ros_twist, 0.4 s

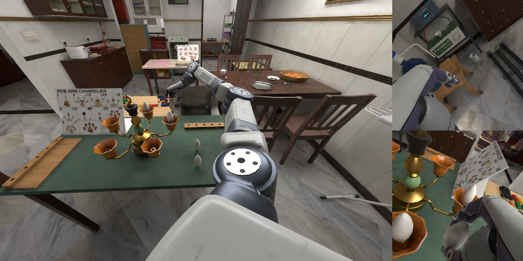R 524 -616 1006, 3 29 -96, 92 38 14, 28, tips 15 26 124, 24 68 125, 6 69 125, -10 42 56, -22 41 51. L 449 551 1077, 8 4 -100, -86 -50 -9, 96, tips 15 10 124, 24 -101 126, 6 -104 125, -10 -40 66, -22 -39 59. Base. Head -63 40. Camera 89 -76 1374, 35 -68 -64, -89 -46 0

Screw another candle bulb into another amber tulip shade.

right_twist: {linear: {x: 0.018, y: 0.076, z: 0.256}, angular: {x: -0.01, y: 0.00, z: -0.07}}
right_gripper: {position: 0.013}
right_thumb: {thumb_x: 0.000, thumb_y: 0.000, thumb_z: 0.000}
right_index: {index_x: 0.000, index_y: 0.000, index_z: 0.000}
right_middle: {middle_x: 0.000, middle_y: 0.000, middle_z: 0.000}
right_ring: {ring_x: 0.000, ring_y: 0.000, ring_z: 0.000}
right_little: {little_x: 0.000, little_y: 0.000, little_z: 0.000}
left_twist: {linear: {x: 0.000, y: 0.000, z: 0.000}, angular: {x: 0.00, y: 0.00, z: 0.00}}
left_gripper: {position: 0.096}
left_thumb: {thumb_x: 0.000, thumb_y: 0.000, thumb_z: 0.000}
left_index: {index_x: 0.000, index_y: 0.000, index_z: 0.000}
left_middle: {middle_x: 0.000, middle_y: 0.000, middle_z: 0.000}
left_ring: {ring_x: 0.000, ring_y: 0.000, ring_z: 0.000}
left_little: {little_x: 0.000, little_y: 0.000, little_z: 0.000}
cmd_vel: {linear: {x: 0.000, y: 0.000}, angular: {z: 0.000}}
head: {pan: 0.00, tilt: 0.00}
